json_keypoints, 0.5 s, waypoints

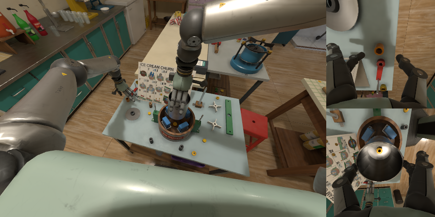R 480 -17 322, -2 0 -100, -99 12 2, 103, tips 0 -63 145, 23 86 142, 0 57 147, -23 78 145. L 655 396 63, -2 -4 -100, 26 96 -4, 75, tips 0 47 145, 23 -96 134, 0 -46 147, -23 -102 129. Base. Camera 128 12 736, 55 8 -83, 14 -99 0
{"right": {"points": [482.2, -17.6, 441.9, 540.9, -24.5, 320.8, 419.1, -9.9, 323.0], "thumb": [0.0, -63.0, 145.3], "index": [23.0, 86.0, 141.8], "middle": [0.0, 57.4, 147.2], "ring": [-23.0, 77.9, 145.4]}, "left": {"points": [656.5, 400.1, 183.0, 667.0, 441.7, 61.2, 642.1, 349.8, 65.0], "thumb": [0.0, 47.3, 145.0], "index": [23.0, -96.4, 134.5], "middle": [0.0, -45.7, 146.6], "ring": [-23.0, -102.3, 128.8]}, "base": [0.0, 0.0, 0.000]}

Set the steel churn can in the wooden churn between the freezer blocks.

{"right": {"points": [481.3, -17.9, 429.3, 532.7, -23.5, 308.4, 426.1, -10.7, 310.1], "thumb": [0.0, -36.3, 146.4], "index": [23.0, 86.5, 141.6], "middle": [0.0, 16.6, 143.2], "ring": [-23.0, 77.8, 145.5]}, "left": {"points": [655.8, 399.5, 182.9, 666.2, 441.2, 61.0, 641.1, 348.5, 65.1], "thumb": [0.0, 48.3, 144.9], "index": [23.0, -100.8, 130.3], "middle": [0.0, -45.8, 146.5], "ring": [-23.0, -102.4, 128.7]}, "base": [0.0, -0.1, 0.000]}
